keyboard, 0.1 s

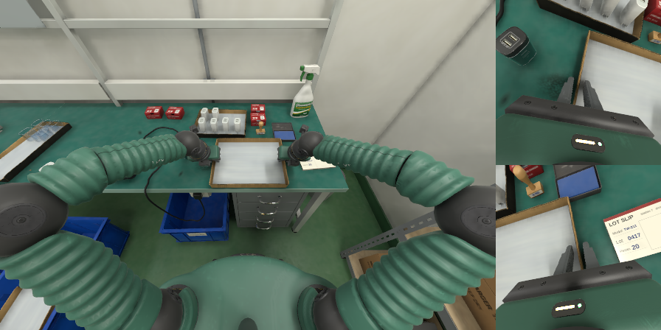R 160 557 465, -7 86 51, 100 8 0, 24. L -150 558 463, 8 87 49, 100 -10 0, 24. Base. Head 0 52. Camera 1335, 0 79 61, 100 0 0

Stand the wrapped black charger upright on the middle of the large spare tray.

R> r3 s2 L> a1 r3 s2
